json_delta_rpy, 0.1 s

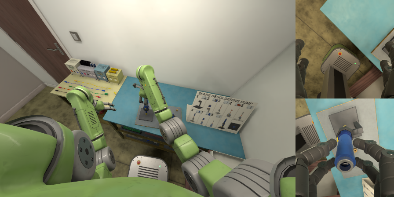R 498 85 255, 0 0 -100, 96 -28 0, 25, tips 19 -20 147, 18 21 147, -18 22 147, -18 -21 147. L 371 361 232, 18 -2 -98, 60 -79 13, 126, tips 18 74 147, 18 -74 147, -18 -74 147, -18 74 147. Base. Camera 105 13 847, 57 9 -82, 15 -99 0

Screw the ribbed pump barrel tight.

{"right": {"position": {"x": -0.4, "y": 0.0, "z": 0.7}, "rotation": {"roll": 0.0, "pitch": 0.0, "yaw": 9.2}, "grip": 0.19}}
